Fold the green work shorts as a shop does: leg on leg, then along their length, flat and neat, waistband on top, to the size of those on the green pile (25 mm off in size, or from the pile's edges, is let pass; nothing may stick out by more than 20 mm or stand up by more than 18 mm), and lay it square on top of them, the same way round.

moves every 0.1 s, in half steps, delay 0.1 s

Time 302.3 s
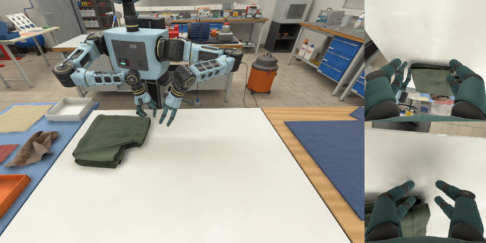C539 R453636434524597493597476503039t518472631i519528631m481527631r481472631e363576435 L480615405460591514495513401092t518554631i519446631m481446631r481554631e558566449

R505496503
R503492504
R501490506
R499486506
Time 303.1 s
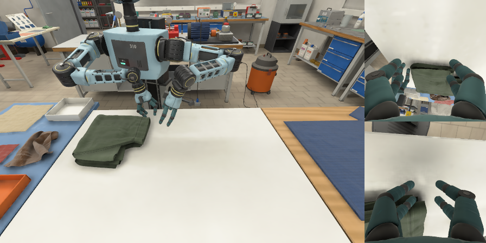C539 R454632434524597493597476503039t518472631i519528631m481527631r481472631e364575434 L480615405460591514495513401092t518554631i519446631m481446631r481554631e558566449

R497472505
R496470503
R496478503
R498486502
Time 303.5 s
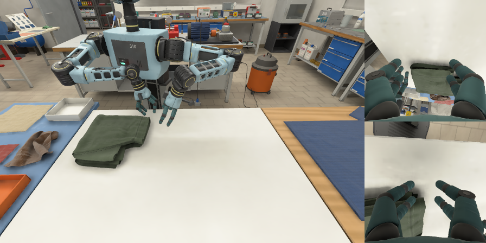C539 R453628435524597493597476503039t518472631i519528631m481527631r481472631e364574434 L480615405460591514495513401092t518554631i519446631m481446631r481554631e558566449

hold
hold
hold
R496486501502500502500t500494500i500506500m500506500r500495500
R494472499505498503500t500482500i500518500m500518500r500483500
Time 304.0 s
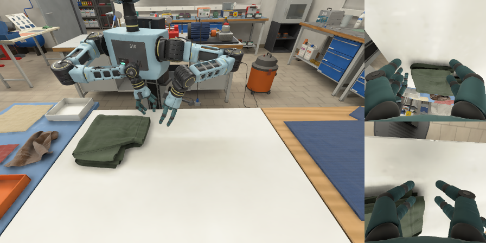C539 R453627435524597493597476503039t518472631i519528631m481528631r481472631e364573434 L480615405460591514495513401092t518554631i519446631m481446631r481554631e558566449

R487458496507498505500t500475500i500526500m500526500r500475500
R482450493507498505500
R469448490507498505500
R457448488507498505500
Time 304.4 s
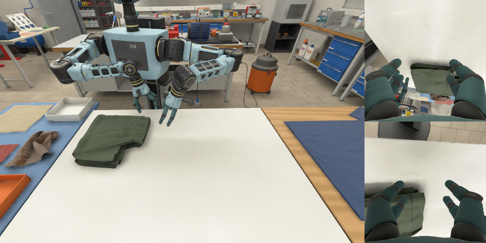C539 R452621434522597497597478503087t518447632i519551631m481551631r481449632e362570434 L480615405460591514495513401092t518554631i519446631m481446631r481554631e558566449

R442450487507498505500
R427452484507498505500
R413456484507500505500
R403458482505500505500
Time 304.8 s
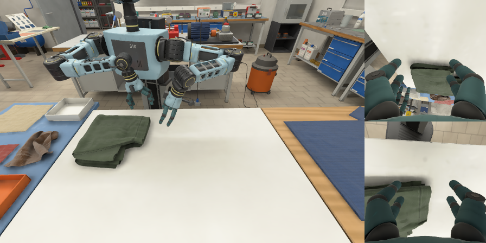C539 R443614432520598501598480503092t518446631i519554631m481554631r481446631e354567436 L480615405460590514495513401092t518554631i519446631m481446631r481554631e558566449

R395462482505500505500
R389466483
R387472486e411482556
R387474487
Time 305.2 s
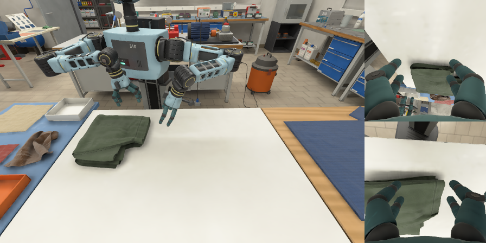C539 R427608428518598503598482503092t518446631i519554631m481554631r481446631e341565443 L480615405460590514495513401092t518554631i519446631m481446631r481554631e558566449

R390478491
R395482492
R399486495
R403488495
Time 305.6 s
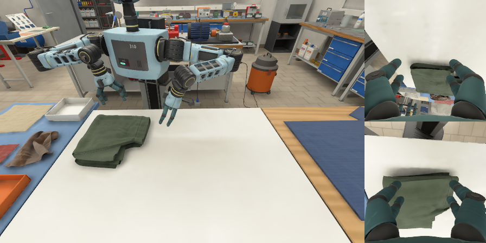C539 R410604427518598503598482503092t518446631i519554631m481554631r481446631e328563453 L480615405460590514495513401092t518554631i519446631m481446631r481554631e558567450

R410492497
R414492499
R421494501
R425494502
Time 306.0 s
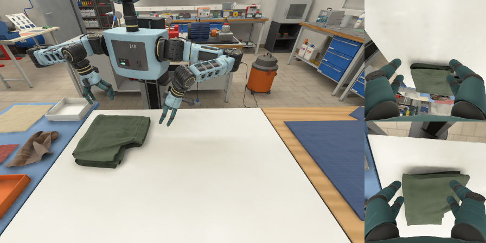C539 R396603426518598503598482503092t518446631i519554631m481554631r481446631e321563464 L480615405460590514495513401092t518554631i519446631m481446631r481554631e558567450

R431496501
R437498502
R444498503
R447498502
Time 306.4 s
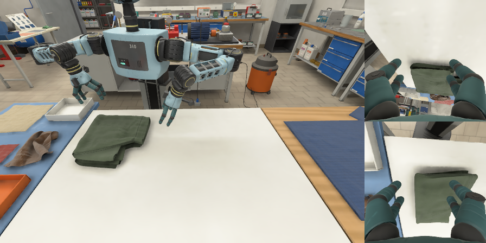C539 R385603426518598503598482503092t518446631i519554631m481554631r481446631e317563472 L480615405460591514495513401092t518554631i519446631m481446631r481554631e558567449

R454498503
R458498502
hold
R484498503
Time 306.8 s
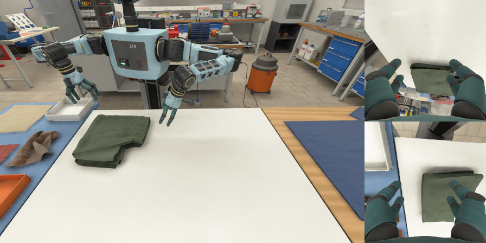C539 R378602426518598503598482503092t518446631i519554631m481554631r481446631e315563477 L480615405460591514495513401092t518554631i519446631m481446631r481554631e558566449

hold
hold
hold
hold
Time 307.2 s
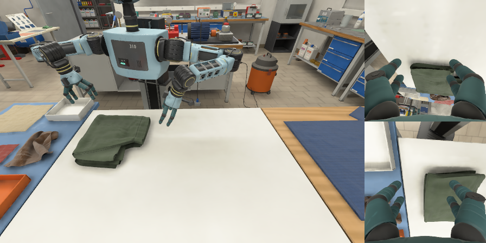C539 R377602426518598503598482503092t518446631i519554631m481554631r481446631e314563478 L480615405460591514495513401092t518554631i519446631m481446631r481554631e558566449

hold
hold
hold
hold
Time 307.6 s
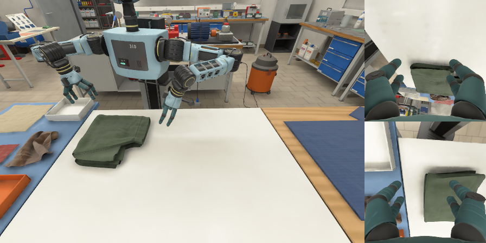C539 R377602426518598503598482503092t518446631i519554631m481554631r481446631e315563477 L480615405460591514495513401092t518554631i519446631m481446631r481554631e558566449

hold
hold
hold
hold
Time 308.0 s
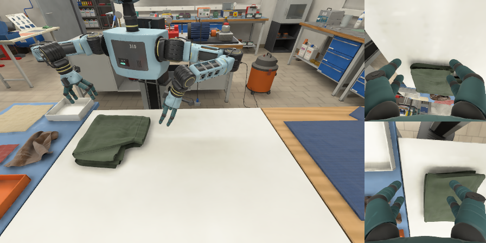C539 R377602426518598503598482503092t518446631i519554631m481554631r481446631e315563477 L480615405460591514495513401092t518554631i519446631m481446631r481554631e558566449

done
